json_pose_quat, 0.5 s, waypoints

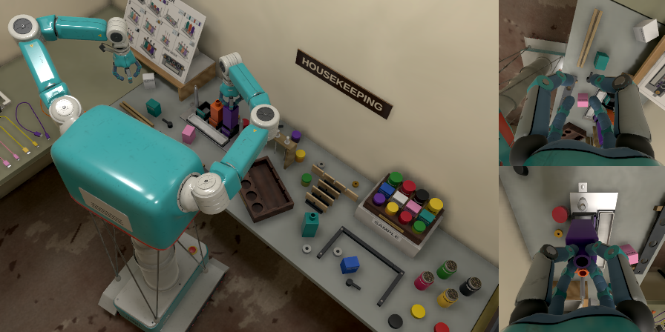R 532 -40 182, 1 0 -100, -57 82 0, 16, tips 0 -15 123, 16 0 123, 0 14 123, -13 0 123. L 370 320 271, -1 -1 -100, 60 80 -1, 35, tips 0 24 123, 24 0 123, 0 -24 123, -24 0 123. Base. Camera -501 -682 1545, 50 26 -83, 51 -86 4
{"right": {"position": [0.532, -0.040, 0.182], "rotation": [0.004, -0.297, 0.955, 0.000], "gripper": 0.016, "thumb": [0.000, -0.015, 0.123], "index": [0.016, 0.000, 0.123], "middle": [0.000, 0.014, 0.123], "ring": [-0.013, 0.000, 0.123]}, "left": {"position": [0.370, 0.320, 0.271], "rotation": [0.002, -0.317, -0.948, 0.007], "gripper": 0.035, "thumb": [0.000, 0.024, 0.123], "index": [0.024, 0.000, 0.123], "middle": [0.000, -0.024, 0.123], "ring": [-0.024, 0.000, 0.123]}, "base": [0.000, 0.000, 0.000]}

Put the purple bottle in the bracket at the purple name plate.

{"right": {"position": [0.531, -0.041, 0.170], "rotation": [-0.003, -0.293, 0.956, -0.006], "gripper": 0.001, "thumb": [0.001, 0.004, 0.112], "index": [-0.011, -0.003, 0.106], "middle": [0.003, -0.008, 0.109], "ring": [0.009, -0.004, 0.110]}}
